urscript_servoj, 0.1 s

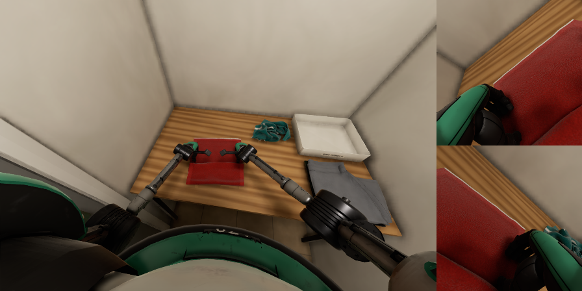R joints 35 6 -57 51 3 -39 50, 564 -27 18, 3 2 -100, 99 12 3, 39, tips 15 20 124, 21 74 125, 4 74 125, -13 74 121, -28 77 109. L joints 12 12 -18 71 -4 -43 30, 535 209 17, 3 1 -100, -99 -12 -3, 39, tips 14 -20 125, 21 -74 126, 4 -74 125, -13 -75 121, -28 -76 109. Torso joints 456. Base. Head 9 52. Camera 102 11 709, 60 9 -79, 15 -99 0
servoj([0.6046, 0.1095, -0.9964, 0.8846, 0.0505, -0.6765, 0.8788]) # right
rq_move(153) # right
set_thumb([0.015, 0.020, 0.124]) # right
set_index([0.021, 0.074, 0.125]) # right
set_middle([0.004, 0.074, 0.125]) # right
set_ring([-0.013, 0.074, 0.121]) # right
set_little([-0.028, 0.077, 0.109]) # right
servoj([0.2024, 0.2136, -0.3213, 1.2418, -0.0676, -0.7458, 0.5200]) # left
rq_move(151) # left
set_thumb([0.014, -0.020, 0.125]) # left
set_index([0.021, -0.074, 0.126]) # left
set_middle([0.004, -0.074, 0.125]) # left
set_ring([-0.013, -0.075, 0.121]) # left
set_little([-0.028, -0.076, 0.109]) # left
set_torso([0.456])
set_base([0.000, 0.000, 0.0000])
set_head([0.1502, 0.8990])

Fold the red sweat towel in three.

servoj([0.6093, 0.1000, -0.9966, 0.8612, 0.0508, -0.6656, 0.8771]) # right
rq_move(152) # right
set_little([-0.028, 0.076, 0.109]) # right
servoj([0.2058, 0.2107, -0.3220, 1.2249, -0.0720, -0.7344, 0.5228]) # left
rq_move(154) # left
set_thumb([0.015, -0.021, 0.124]) # left
set_index([0.021, -0.074, 0.125]) # left
set_base([0.000, 0.000, -0.0002])
set_head([0.1502, 0.8976])
